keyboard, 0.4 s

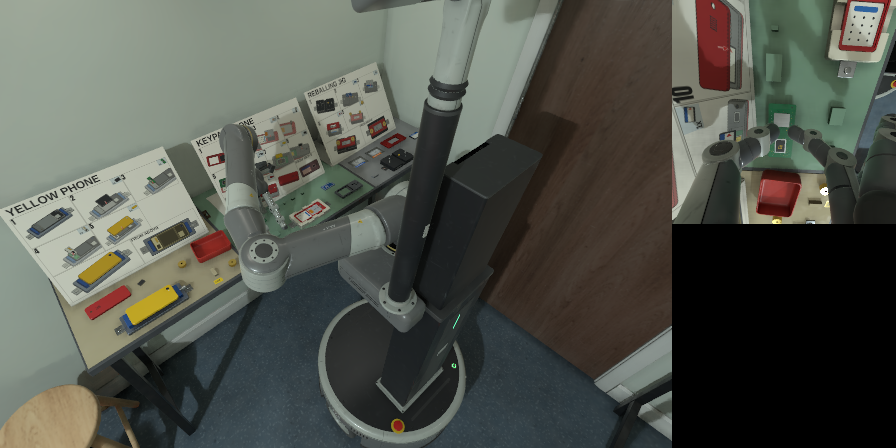R -267 808 836, 0 100 0, 68 0 -73, 10, tips 0 -18 176, 30 123 159, 0 15 178, -30 123 159. Base. Camera 859, 0 72 70, 100 0 0

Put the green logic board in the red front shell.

> d1 f11 w1
